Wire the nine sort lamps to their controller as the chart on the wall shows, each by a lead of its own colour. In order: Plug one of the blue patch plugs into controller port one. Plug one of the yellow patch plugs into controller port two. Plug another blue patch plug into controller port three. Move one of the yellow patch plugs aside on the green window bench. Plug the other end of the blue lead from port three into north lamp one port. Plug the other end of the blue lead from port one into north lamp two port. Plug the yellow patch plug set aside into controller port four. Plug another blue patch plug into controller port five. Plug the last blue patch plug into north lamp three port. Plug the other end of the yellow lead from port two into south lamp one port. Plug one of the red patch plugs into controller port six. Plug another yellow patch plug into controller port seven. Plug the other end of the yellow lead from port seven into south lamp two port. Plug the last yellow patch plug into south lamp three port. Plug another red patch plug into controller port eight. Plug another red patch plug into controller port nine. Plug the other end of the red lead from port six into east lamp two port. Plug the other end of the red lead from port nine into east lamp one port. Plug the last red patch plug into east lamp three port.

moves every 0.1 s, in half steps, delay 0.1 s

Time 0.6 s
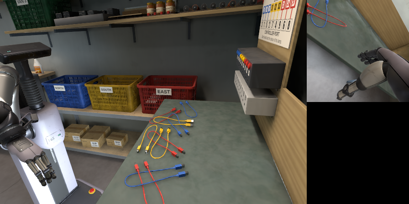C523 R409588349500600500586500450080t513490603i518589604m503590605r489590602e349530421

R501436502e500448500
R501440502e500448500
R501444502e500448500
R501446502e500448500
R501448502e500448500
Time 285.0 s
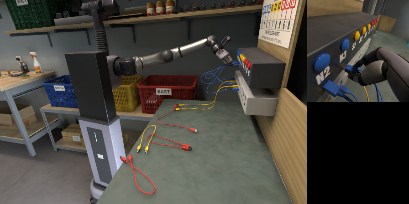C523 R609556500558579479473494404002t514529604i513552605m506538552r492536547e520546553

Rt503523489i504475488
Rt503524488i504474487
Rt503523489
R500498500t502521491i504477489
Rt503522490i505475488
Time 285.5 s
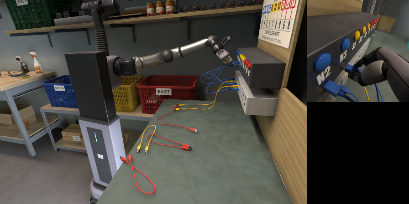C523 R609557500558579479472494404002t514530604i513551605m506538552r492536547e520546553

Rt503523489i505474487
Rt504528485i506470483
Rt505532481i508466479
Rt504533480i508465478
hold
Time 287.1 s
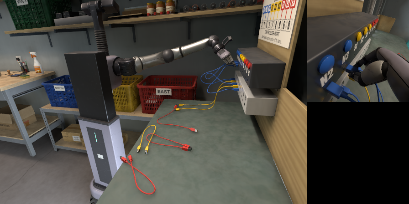C523 R611556499558579478472494404001t513531603i513551605m506538552r492536547e521545550

hold
R505502501
R507502500
R512502500
R516502500
R521504499
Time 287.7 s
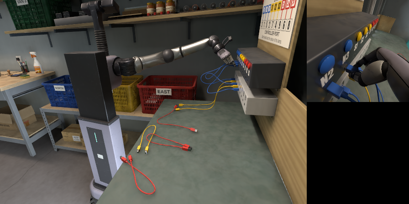C523 R611556499558579478472494404001t512531603i513552605m506538552r492536547e522545549

R524504497
R526506496t507531482i508463477
R526508496
Rt508531482i508463477
R512504500
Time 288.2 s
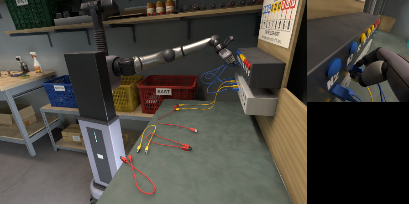C523 R614557499557579478472494404000t510532602i513553605m506538552r492536547e523544544

hold
hold
hold
Rt507530483i508464479
R507504500t503515494i503481493
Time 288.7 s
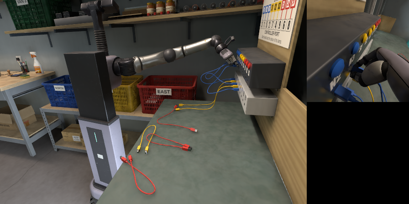C523 R614557499558579478472494404000t510532602i513553605m506538552r492536547e523544543

R503502501t500499500i500500501
R498500501t500498500i500502500
R496500500t500497500i500502500
R489498502499502498500t500497500i500502499
R483496503500506496500
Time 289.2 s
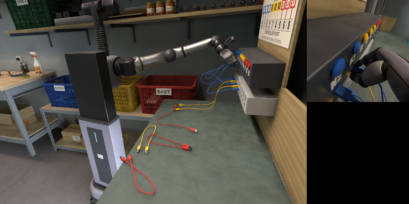C523 R614557499558579479472494404005t510529603i512556606m506538552r492536547e523544546

R475498505500514488500e493520527
R467500508501520483500t501497501i500499500m500499503r500499503e489526537
R465500507500522481500t502496501i500499500m500499505r500499504e487530538
R467500508501522483500m500498506r500499504
R477500504500516488500t502497501m500500503r500499505
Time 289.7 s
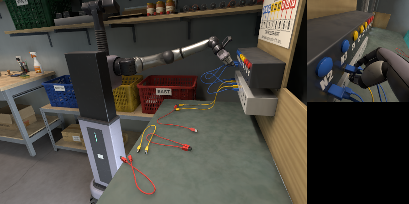C523 R609557500562573472461498408008t511525603i512556605m506536556r492535550e520549553

R487500501500508493500m500499503r500499504
Rm500500502r500499504
R496498500
Rm500500502
hold
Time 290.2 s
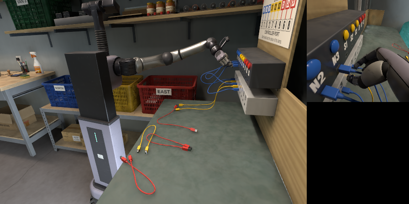C523 R607557500564571469457500410010t512523604i512556605m506535560r492534555e520550555

Rt501504500i501494500m499501503
R499498503
R500496504t500504500
R499496505t500504500i500494500
R500496504i500496500
Rt500504500i500499499
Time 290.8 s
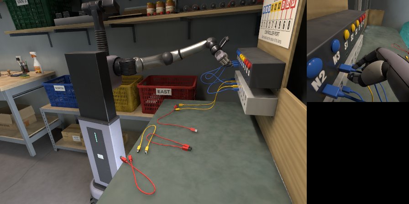C523 R608557501564571469457500410002t513528604i513550606m505536563r492534555e520550555

R505498501t500501500i501495499
R508498502t501509497i502487495m500500498r500500499
R513498502t502518492i504478490m500500497r500500497
R516500500t504524488i506472485
R520504498t503521490i505474487m500500497
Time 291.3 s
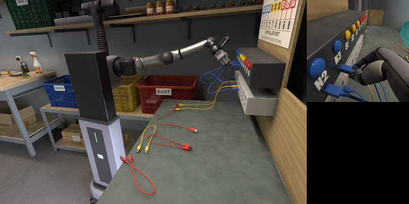C523 R608556501564571469456500410000t512533603i513547605m505537561r492534554e521549552

R521506497t504521490i506474486r500500498
R522506498m500500497r500500498
Rt504519491i505474487r500500498
Rt504517493i505476489m500500497r500500498
Rt504515494i504477490r500500498
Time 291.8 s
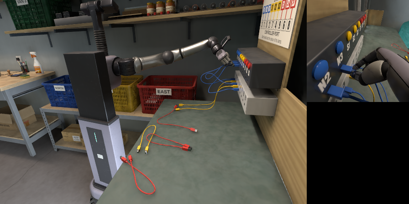C523 R609556500563571469456500410000t511534602i513548606m505537557r492534551e522548550

Rt504513495i504478491m500500498r500501498
Rt504511496i504480492m500500498r500501498
Rt503508497i503482493m500500498
Rt503506498i503485495m500500498r500501499
Rt503505499i503486496
R516506500t503501500i502491497m500500501r500500502
R513506499t502493501i500500498m500499506r500499505
R509504499t502489501i499506498m500499505r500498506
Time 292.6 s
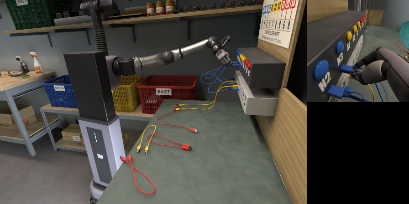C523 R609556501563571469456500410000t511534603i513549607m505537554r492535548e522548550

R503502501t502488502i499507499r500499506
R496498500i500506499m500500502
R487492501t500497500i500504500m500500502
R474484506
R457476514i500499501m500500502
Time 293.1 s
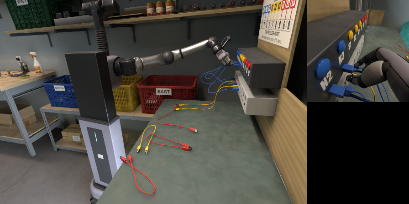C523 R609556501564571469457500410012t513522605i513557605m505536560r492534555e520548554

R438468521m500500502e469510558
R419466525
R401466529m500501501
R385470533
R375476537499496503500e423516585
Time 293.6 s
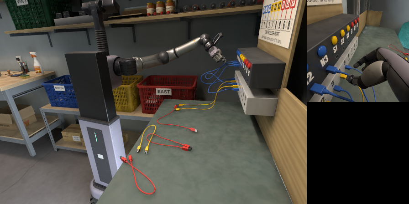C523 R595550505564570470457500410011t512523604i513556606m505536562r492534555e510550569

R374482538500490507500
R383488534498480513500
R397492531499470517500
R416500527497458523500e420480550
R434510523496450525500e429468537
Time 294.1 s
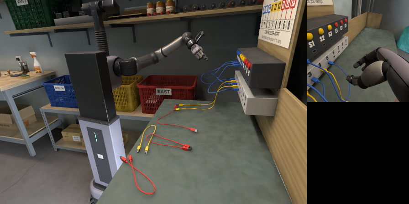C523 R571547513563574478470497405011t512523604i513556606m505537562r492534555e492549584

R454522520498446529500e442466527
R467534519499444531500
R477542520499442531500
R480548521501442530500
R483550522503440528500e477446497
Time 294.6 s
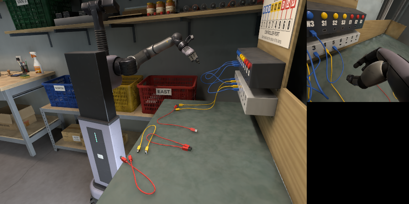C523 R562554518550586500511494401011t512523604i513556606m505537562r492534555e481541588

R485550523504440530500e488446491
R489550521505440527500e498444485
R489550521505440527500e505444481
R490548518505438525500e512444477
R488546519507438524500e518446471
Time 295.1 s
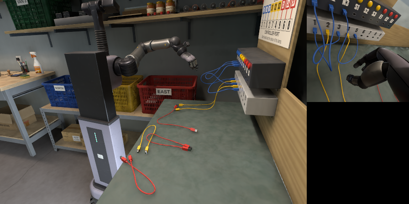C523 R559565524527594520552503415011t512523604i513556606m505537562r492534555e480529585

R491546519506436522500e523450468
R491544519507436519500e529456467
R491544519506436518500e532462465
R489542516506436515500e538466461
R489544513505436513500e541472459
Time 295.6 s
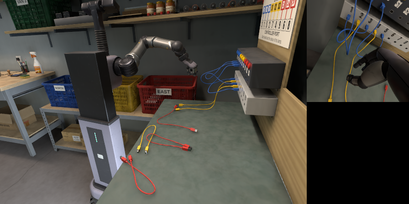C523 R556575528500595531583517447011t512523604i513556606m505537562r492534555e486520578

R488542512507434512500e543476456
R488542507508434509500e547480454
R487542505507434508500
R487540505506434506500
R487540505505434504500
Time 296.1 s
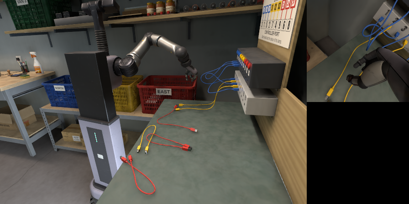C523 R554585530478593530596525492011t512523604i513556606m505537562r492534555e496516569

R486540504506434503500e544502457
R486540504505434501500e544508460
R485538502506434499500e541512464
R486536504505434497500
R486536504505436497500
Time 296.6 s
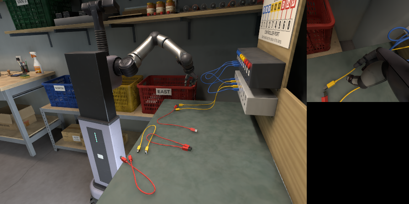C523 R551593530464591519588526539011t512523604i513556606m505537562r492534555e504517561

R486536504505436497500
R486536504506436494500e530518473
R484536505507434491500e527520479
R484536505506434490500e523522484
R484536505506434490500e520520486
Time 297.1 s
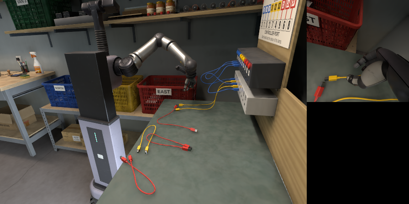C523 R548601531462592505561521577011t512523604i513556606m505537562r492534555e510520556

R483534503506436490500e518518487
R483534503506438490500e515518491
R485530502505442488500e512516493
R488526503503450489500e510514497
R490518503504462491500e506510499
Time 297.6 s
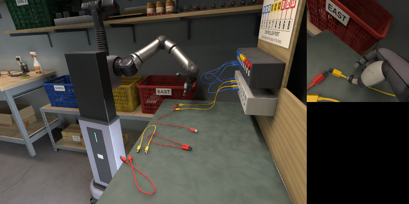C523 R545609531470595492521514597011t512523604i513556606m505537562r492534555e513524554

R491512501501474495500
hold
hold
hold
R498500501t500499501i500501500
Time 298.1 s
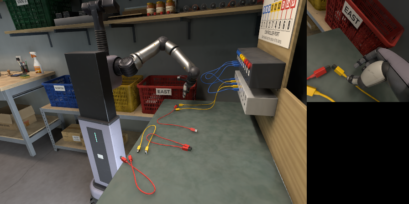C523 R544611531475596489507513599011t512523604i513556606m505537562r492534555e513524554

R497506502502502503500t500497501i500503500
R497516502502502508500t500497500
R495534503502504515500
R492548507501506521500
R490558506502508522500
R490558506502508520500e525550483
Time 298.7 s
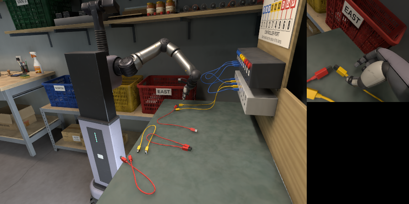C523 R543617532466594491508513599015t512520604i513559606m505537562r492534555e517530551

R488550503501506513500
R489540502
R491526501
R493516500500500500500
R495508499
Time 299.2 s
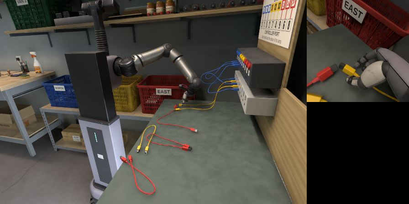C523 R541627532458591493511513599016t512520604i513559606m505537562r492534555e520536550

hold
hold
R497504499t500504500i499496500
Rt500511500i500489500
R496506498t501507499i501493498
Rt502516495i503483494m500500498r500500498
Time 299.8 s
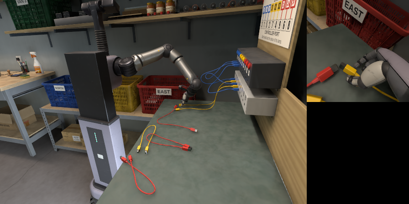C523 R541627533458591493511512599011t512523604i513556606m505537562r492534555e520536549

R496502498t503525489i505476488m500500497
R497492499t503526489i504476489r500500497
R498470501m500500497
R498448501t503518493i503484494m500500497r500500498
R498438501t502510497i502491497r500500498
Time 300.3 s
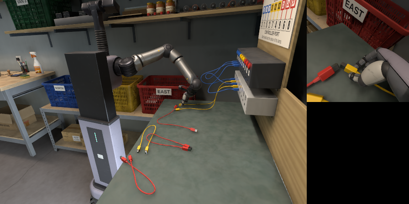C523 R541625532458591493511513599001t512529604i514548604m505537559r492534552e519534550

R498442501i501491497m500500497r500500498e485472514
R497462499r500500498
R498480501m500500498r500500498
Rm500500498r500501498
hold
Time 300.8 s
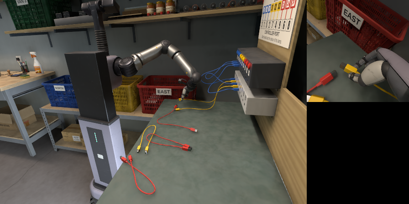C523 R541617532458591493511513599002t512528604i513549605m505537555r492534549e517530552

hold
Rm500501499r500501499
R500494500500502500500
R502486499499508498500
R504472500498518497500
R507458500497530495500
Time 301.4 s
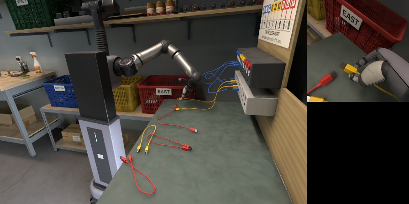C523 R541615532459591494515513598003t512528604i513549605m505538553r492535548e516529552

R511446503497542495500
R513442502497552495500e476460510
R514440501498560497500e471460515
R513440499499564498500e470462513
R513440499502566503500e473464509
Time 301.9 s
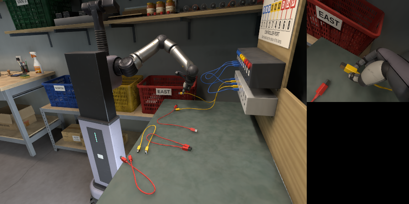C523 R544603533462592507550514586003t512528604i513549605m505538553r492535548e511520554

R513440499504566507500r500501499e474466506
R514442501507564512500e477470504
R513444499511564514500e479472503
R513444499513562518500e480476502
R513444499514560520500
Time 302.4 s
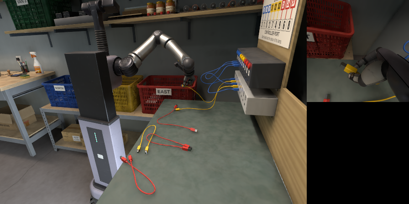C523 R548591533463588530583516554002t512528604i513549605m505538553r492536547e506513555

R512444497516558523500
R510448494520558525500
R510450485522556529500
R507456477523554531500e502488480
R507460468524552532500e509494476
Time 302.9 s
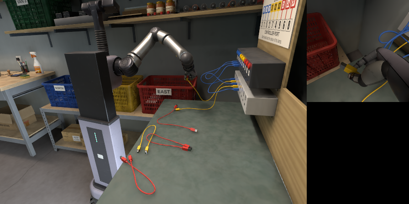C523 R551580532465575557594529520002t512528604i513549605m505538553r492536547e503509553

R504464463525552534500
R503466459526550536500
R501466458527548538500
R500466456527548538500
R500468456527548538500e514498464
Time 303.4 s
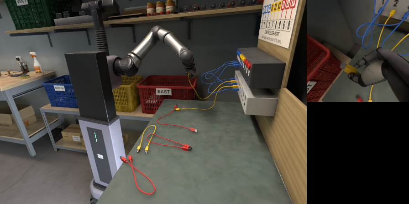C523 R552572524474553580585552494002t512528604i513549605m505538553r492536547e506507546

R501468458527546538500e513500467
R499468459527546538500e513500467
R500468461529546537500e508496467
R498468462529548537500t503511497e503492466
R498468462529548537500e493480460
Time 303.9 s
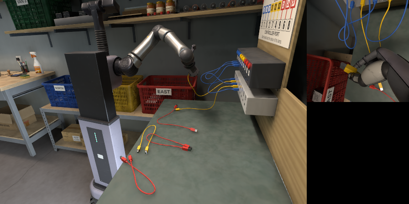C523 R553565516493530595563575481002t512528604i513549605m505538553r492536547e508507539

R498468462529548537500e488476460
R498468462528548535500
R496468463528550535500
R497468464527552533500
R496466465526552531500
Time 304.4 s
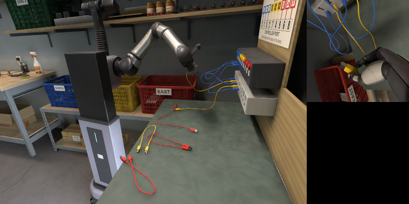C523 R554558507523512597533592481002t513529604i513549605m505538553r492536547e505503533

R496466465525554530500e492494502
R496464465522554529500e492494510
R496466465521556527500e490494515
R498464466520558523500e488492519
R499464468518560519500e486494524
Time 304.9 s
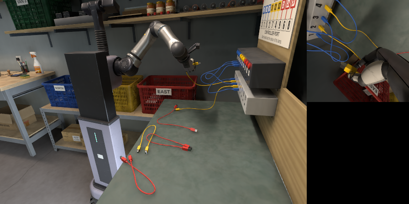C523 R555550499558505581507599488002t513529604i513549605m505538553r492536547e503501535

R504466467516558519500e489496528
R518470471512552516500e495502526
R536476474510544513500e503508517
R563486477507532508500t501511496e514514504
R588494480504520502500e526518485
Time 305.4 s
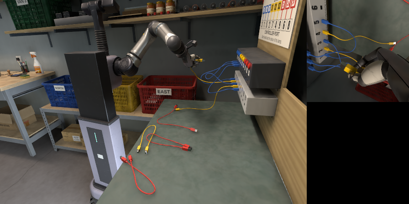C523 R561545492582507556493600498002t513529604i513549605m505538553r492536547e502502539

R606502483e534524468
R615508486500504500500t502514495i502488495e539530460
R612514489t503516494i503485494e539534456
R604520494t503519492i504482492e538536459
R592530502t503521491i504480491e535536465
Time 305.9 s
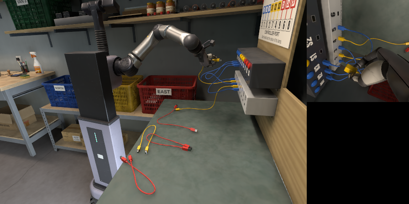C523 R582546489585507553492600499002t513529604i514549605m505538553r492536547e509506533

R577538508t503524489i504478489e532536472
R563544512i505477488e527536479
R552542513
R539536512
R527526510t504521491i504480491m500500499
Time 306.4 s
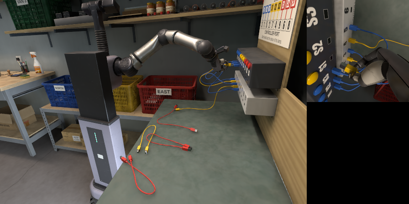C523 R598555490585507553493600499001t512530604i513549605m505538553r492536547e516514527

R516516507t502513495i502487495
Rt502510497i502491497
hold
hold
hold
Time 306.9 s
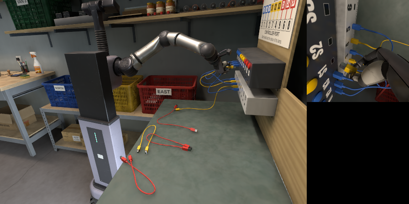C523 R600558491585507553493600499002t513529604i514550605m505538552r492536547e516516527

R502498496501500502500
R509498492500500504500
R516498488
R517496490500500504500
R514496492
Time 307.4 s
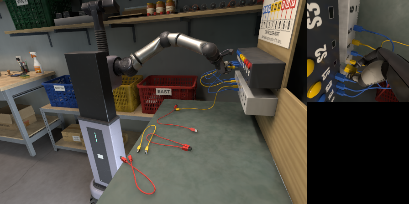C523 R603558489585509553491600499002t513529604i514550605m505538552r492536547e518517524

R511496496
hold
R504498502
R501498506
R501498506
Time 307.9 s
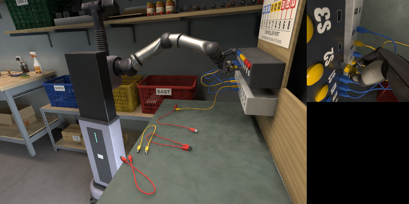C523 R605557489585509553490599499002t513529604i514550605m505538552r492536547e518518522

R502498503
R503498501
hold
R500498500
R498498497500498500500
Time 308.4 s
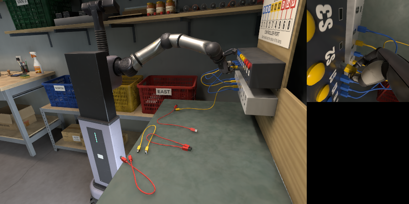C523 R605557489585509553490599499002t513529604i514550605m505538552r492536547e518519522

R496498493500496500500
R495498487
R495498487500496500500t503511496
R496498489500496500500
R500498493t504512496i501489496
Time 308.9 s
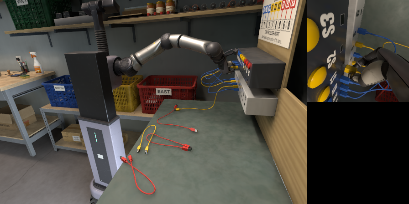C523 R605557487583509555490599499002t512530604i514550605m505538552r492536547e519519519

Rt504514495i502485495
Rt504517493i502483493
Rt504519492i503480491
Rt505522490i504478489
Rt505524489i505476488
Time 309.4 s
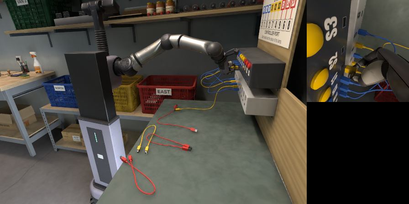C523 R605557487583509556490599499001t512530603i514550605m505538552r492536547e519520518

hold
hold
Rt507531482i507469481
Rt507533480i507468479
R501498502t507535479i508466478
hold
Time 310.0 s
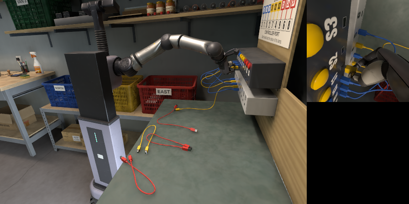C523 R605557487583509556490599499000t512531603i513550605m505538552r492536547e519520518

hold
R501498502
R504498502
R507498500
R511498498
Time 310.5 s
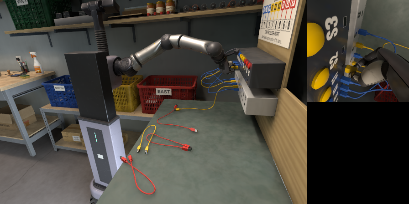C523 R605557487583509556490599499000t512531603i513550605m505538552r492536547e519520518

R510498497
R508498498
R506498499
hold
hold
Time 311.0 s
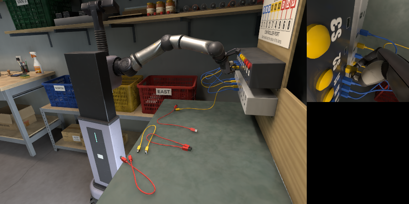C523 R606557486582509556489599499000t512531603i513550605m505538552r492536547e519521516

hold
R505498501
R508498502
R512498500
R516498500
R520496498
